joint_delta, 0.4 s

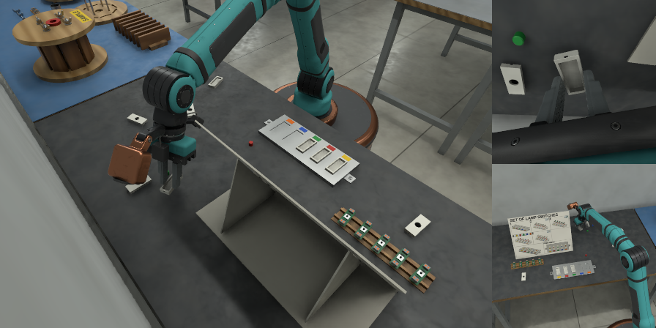R joints -24 25 79 3 58 -10, 888 373 53, 27 17 -95, -54 84 0, 25. Base. Camera 987 883 636, -35 -57 -74, -84 54 -1

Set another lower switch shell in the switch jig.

R467392622425481666492
